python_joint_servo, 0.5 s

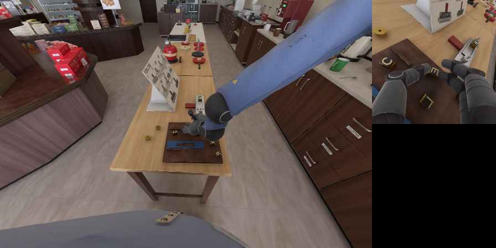R joints 119 8 -124 140 -46 -51 -117, 585 126 869, 62 44 -65, 74 -61 28, 22, tips 0 -20 176, 15 26 178, -15 21 176. Torso joints 554. Camera 132 20 1369, 65 19 -74, 28 -96 0
arm.servo_j([2.071, 0.145, -2.167, 2.444, -0.805, -0.896, -2.046])
arm.gripper.move(0.022)
arm.move_thumb(0.000, -0.020, 0.176)
arm.move_index(0.015, 0.026, 0.178)
arm.move_middle(-0.015, 0.021, 0.176)
torso.move(0.554)

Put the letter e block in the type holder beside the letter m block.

arm.servo_j([2.114, 0.220, -2.149, 2.321, -0.768, -0.754, -2.061])
arm.gripper.move(0.007)
arm.move_thumb(0.000, -0.015, 0.175)
arm.move_index(0.015, 0.027, 0.178)
arm.move_middle(-0.015, 0.013, 0.173)
